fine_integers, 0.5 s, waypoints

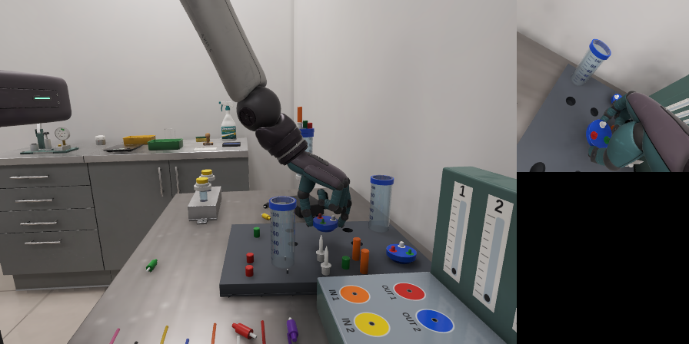R 613 199 70, 2 0 -100, 100 1 2, 25, tips 15 19 125, 15 73 126, 7 43 68, -10 40 60, -21 39 54. Base. Camera 594 -337 290, -19 95 -23, 98 19 -3
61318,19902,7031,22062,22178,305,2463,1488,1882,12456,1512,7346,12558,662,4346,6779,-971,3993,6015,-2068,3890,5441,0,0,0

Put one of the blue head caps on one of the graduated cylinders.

58111,14875,16504,21376,22829,294,972,1602,3601,12147,1691,5692,12230,662,4349,6381,-976,4100,5790,-2102,3993,5179,0,2,0
